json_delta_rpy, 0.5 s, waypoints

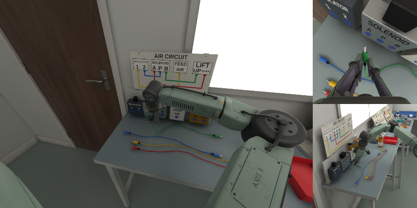R 648 317 84, 30 26 -92, 73 -69 5, 12. Base. Camera 233 44 517, 72 41 -55, 50 -87 0

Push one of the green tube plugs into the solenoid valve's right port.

{"arm": {"position": {"x": 24.3, "y": -43.8, "z": -15.7}, "rotation": {"roll": -11.3, "pitch": 14.8, "yaw": -28.2}, "grip": 0.00}, "base": {"forward": -0.1, "left": -0.1, "turn_left": 0.0}}
